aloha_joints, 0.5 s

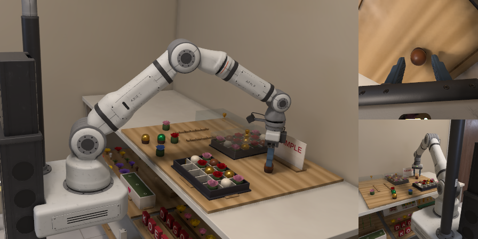R joints 17 42 77 0 61 28, 671 -186 839, 1 0 -100, 71 71 0, 50. Torso joints 362. Base. Camera -265 -1177 1404, 46 83 -31, 88 -47 6
[0.297, 0.727, 1.343, 0.002, 1.064, 0.485, 0.46, 0.362, 0.000, 0.000, 0.000]

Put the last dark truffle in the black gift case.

[0.297, 0.738, 1.350, 0.002, 1.045, 0.485, 0.26, 0.362, 0.000, 0.000, 0.000]
